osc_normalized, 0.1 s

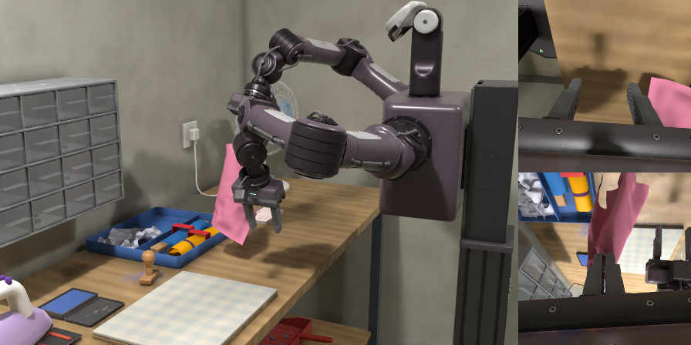R 489 114 1115, 20 45 -87, -98 6 -20, 2. L 368 225 948, -2 -34 -94, 100 -5 -1, 55. Base. Camera -156 1450 1405, 39 -89 -24, -92 -40 -1

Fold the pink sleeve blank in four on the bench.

[0.000, 0.000, 0.000, 0.000, 0.000, 0.000, 0.98, 0.000, 0.000, 0.000, 0.000, 0.000, 0.000, 0.00, 0.000, 0.000, 0.000]
